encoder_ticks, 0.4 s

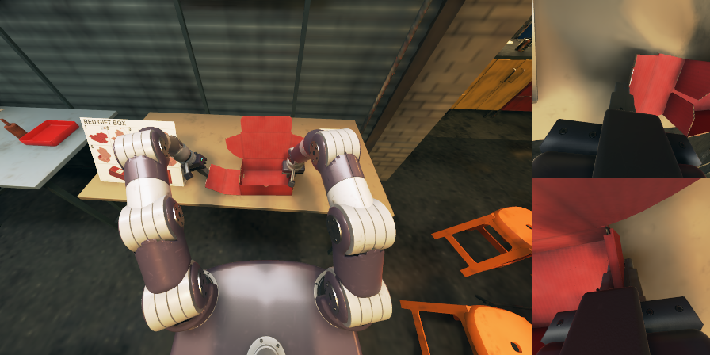R joints -9 37 24 83 -9 17 18, 572 -118 29, 34 0 -94, 0 -100 0, 13. L joints 19 47 10 77 30 46 -39, 560 282 54, 18 -32 -93, 0 -95 32, 0. Torso joints 637. Base. Head 0 51. Camera 16 2 706, 62 0 -78, 0 -100 0
1946,2467,2317,2988,1942,2245,2249,13,2269,2586,2160,2921,2384,2576,1610,0,637,0,0,2048,2046,2634

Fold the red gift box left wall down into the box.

1943,2483,2316,2979,1945,2253,2248,7,2274,2521,2169,2954,2576,2659,1529,16,636,0,0,2048,2046,2633
